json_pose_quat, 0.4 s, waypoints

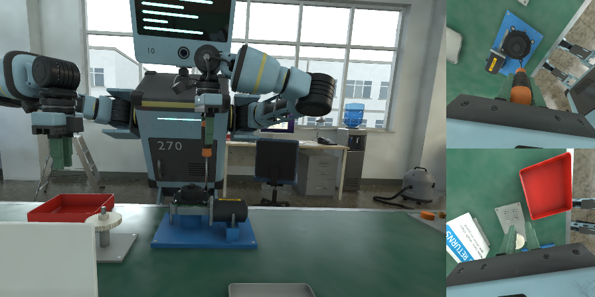R 441 -249 188, 0 0 -100, -100 2 0, 19. L 366 96 249, -1 1 -100, -96 -29 0, 29. Base. Camera 995 107 318, -99 6 -15, 5 100 4
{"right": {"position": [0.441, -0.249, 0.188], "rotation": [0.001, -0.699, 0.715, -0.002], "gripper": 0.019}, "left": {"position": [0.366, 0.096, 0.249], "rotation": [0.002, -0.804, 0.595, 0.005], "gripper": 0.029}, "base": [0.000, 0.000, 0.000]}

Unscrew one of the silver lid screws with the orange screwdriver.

{"left": {"position": [0.367, 0.097, 0.247], "rotation": [0.003, -0.950, 0.312, 0.002], "gripper": 0.000}}
